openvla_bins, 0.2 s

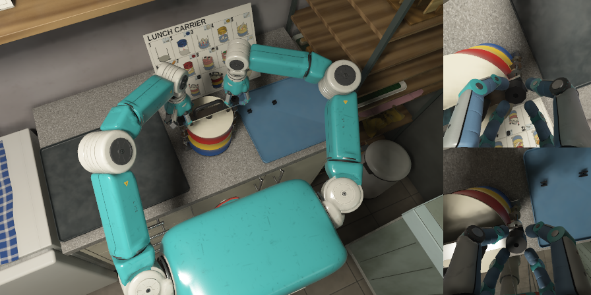R 46 -166 1131, 0 43 90, 81 53 -25, 33, tips 0 -23 123, 24 0 123, 0 23 123, -23 0 123. L -134 -96 1096, 0 43 90, -74 61 -29, 34, tips 0 24 123, 23 0 123, 0 -23 123, -23 0 123. Base. Camera 1156, 0 -44 -90

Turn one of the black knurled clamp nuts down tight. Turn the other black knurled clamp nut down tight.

128 128 129 128 128 128 48 128 132 128 124 128 128 128 124 128 131 128 128 128 128 128 128 128 128 51 128 125 128 124 128 128 128 132 128 131 128 128 128 128 128
